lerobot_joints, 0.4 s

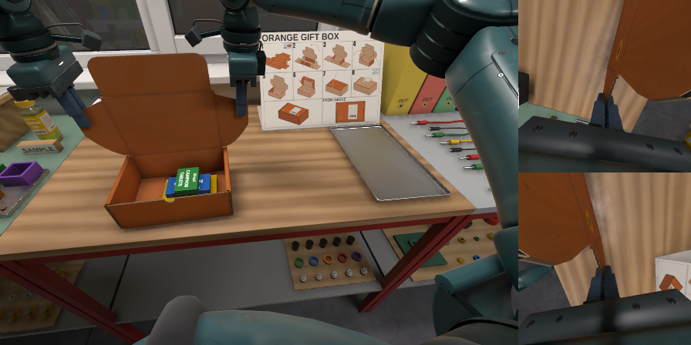R joints 113 23 -101 71 109 -91 -33, 553 -119 986, 7 4 -100, 98 -17 7, 3. L joints 108 26 -98 57 105 -95 -66, 598 199 985, 5 -5 -100, -99 12 -6, 3. Torso joints 276. Base. Camera 109 -24 1210, 70 -21 -68, -29 -96 0
{"right_j1.pos": 112.6, "right_j2.pos": 23.1, "right_j3.pos": -101.0, "right_j4.pos": 71.4, "right_j5.pos": 108.7, "right_j6.pos": -90.6, "right_j7.pos": -33.2, "right_grip.pos": 3, "left_j1.pos": 108.4, "left_j2.pos": 25.7, "left_j3.pos": -97.8, "left_j4.pos": 56.7, "left_j5.pos": 104.7, "left_j6.pos": -95.2, "left_j7.pos": -65.9, "left_grip.pos": 3, "t1.pos": 276.1, "forward.pos": 0.0, "left.pos": 0.0, "turn_left.pos": 0.0}

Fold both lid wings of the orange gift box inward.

{"right_j1.pos": 114.0, "right_j2.pos": 23.4, "right_j3.pos": -102.8, "right_j4.pos": 73.0, "right_j5.pos": 109.9, "right_j6.pos": -89.2, "right_j7.pos": -27.1, "right_grip.pos": 0, "left_j1.pos": 108.7, "left_j2.pos": 26.8, "left_j3.pos": -98.0, "left_j4.pos": 58.8, "left_j5.pos": 105.0, "left_j6.pos": -94.7, "left_j7.pos": -59.5, "left_grip.pos": 0, "t1.pos": 276.5, "forward.pos": 0.0, "left.pos": -0.1, "turn_left.pos": 0.0}
